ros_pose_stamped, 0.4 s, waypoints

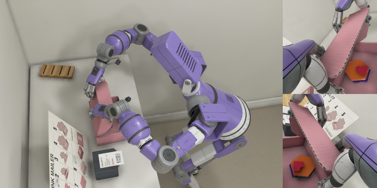R 567 -120 183, 0 14 -99, 72 68 10, 77, tips 14 0 124, 21 92 126, 4 92 125, -13 93 122. L 558 49 182, 1 -14 -99, -79 61 -9, 78, tips 14 1 124, 21 -92 126, 4 -92 125, -13 -93 122. Base. Camera 566 1080 1559, -12 -64 -76, -98 18 1
right_pose: {position: {x: 0.5666, y: -0.1204, z: 0.1832}, orientation: {x: -0.393, y: -0.917, z: -0.064, w: 0.028}}
right_gripper: {position: 0.0773}
right_thumb: {thumb_x: 0.0141, thumb_y: -0.0002, thumb_z: 0.1242}
right_index: {index_x: 0.0208, index_y: 0.0921, index_z: 0.1255}
right_middle: {middle_x: 0.0038, middle_y: 0.0920, middle_z: 0.1250}
right_ring: {ring_x: -0.0126, ring_y: 0.0930, ring_z: 0.1219}
left_pose: {position: {x: 0.5581, y: 0.0486, z: 0.1822}, orientation: {x: 0.438, y: -0.897, z: 0.063, w: 0.027}}
left_gripper: {position: 0.0777}
left_thumb: {thumb_x: 0.0143, thumb_y: 0.0006, thumb_z: 0.1240}
left_index: {index_x: 0.0210, index_y: -0.0922, index_z: 0.1255}
left_middle: {middle_x: 0.0042, middle_y: -0.0921, middle_z: 0.1254}
left_ring: {ring_x: -0.0129, ring_y: -0.0928, ring_z: 0.1216}
base: {forward: 0.0000, left: 0.0000, turn_left: 0.000}

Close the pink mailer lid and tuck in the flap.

right_pose: {position: {x: 0.5339, y: -0.1230, z: 0.1466}, orientation: {x: -0.388, y: -0.908, z: -0.158, w: -0.012}}
right_gripper: {position: 0.0738}
right_thumb: {thumb_x: 0.0185, thumb_y: 0.0029, thumb_z: 0.1251}
right_index: {index_x: 0.0211, index_y: 0.0916, index_z: 0.1255}
right_middle: {middle_x: 0.0039, middle_y: 0.0921, middle_z: 0.1250}
right_ring: {ring_x: -0.0125, ring_y: 0.0931, ring_z: 0.1219}
left_pose: {position: {x: 0.5250, y: 0.0486, z: 0.1461}, orientation: {x: 0.432, y: -0.889, z: 0.153, w: -0.021}}
left_gripper: {position: 0.0734}
left_thumb: {thumb_x: 0.0188, thumb_y: -0.0039, thumb_z: 0.1249}
left_index: {index_x: 0.0210, index_y: -0.0920, index_z: 0.1255}
left_middle: {middle_x: 0.0043, middle_y: -0.0928, middle_z: 0.1254}
left_ring: {ring_x: -0.0128, ring_y: -0.0929, ring_z: 0.1215}
base: {forward: 0.0001, left: 0.0000, turn_left: 0.000}
